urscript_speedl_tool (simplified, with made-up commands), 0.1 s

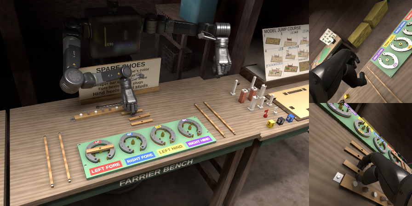R -62 906 1155, 0 100 0, 41 0 -91, 18, tips 15 31 124, 24 64 125, 6 63 125, -10 40 66, -21 39 60. L 350 618 1111, 0 100 0, -7 0 100, 19, tips 17 -23 107, 17 -71 108, 6 -44 74, -10 -40 66, -22 -39 59. Base. Camera 920, 4 59 81, 100 -7 0

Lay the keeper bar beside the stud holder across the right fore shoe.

right: speedl(in_tool([0.000, 0.000, 0.000, 0.00, 0.00, 0.00]), a=5)
right: rq_move(235)
right: set_thumb([0.010, 0.106, -0.030])
right: set_index([-0.010, -0.059, -0.010])
right: set_middle([0.000, -0.052, -0.020])
right: set_ring([0.000, 0.010, -0.021])
right: set_little([-0.002, 0.000, -0.011])
left: speedl(in_tool([0.000, 0.000, 0.000, 0.00, 0.00, 0.00]), a=5)
left: rq_move(205)
left: set_thumb([0.000, 0.000, 0.000])
left: set_index([0.000, 0.000, 0.000])
left: set_middle([0.000, 0.000, 0.000])
left: set_ring([0.000, 0.000, 0.000])
left: set_little([0.000, 0.000, 0.000])
set_base([0.000, 0.000, 0.00])
